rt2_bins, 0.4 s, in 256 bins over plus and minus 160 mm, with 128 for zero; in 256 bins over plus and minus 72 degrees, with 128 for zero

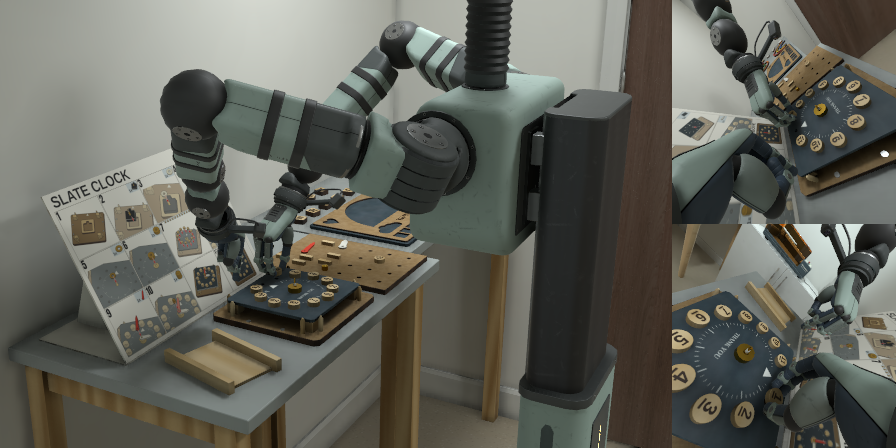R 465 -57 61, -1 0 -100, 24 97 0, 16, tips 12 24 104, 20 53 105, 5 54 105, -9 35 50. L 465 79 96, 0 -1 -100, -35 94 -1, 0, tips 18 -37 67, 15 -40 105, 5 -36 62, -8 -34 55. Base. Camera -424 1337 741, 45 -83 -34, -88 -48 0

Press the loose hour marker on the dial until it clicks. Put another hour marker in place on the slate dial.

0 128 127 127 128 128 128 251 128 128 128 128 128 128 128 128 128 128 128 128 128 128 128 128 128 128 255 128 128 128 128 128 128 128 128 128 128 128 128 128 128 128
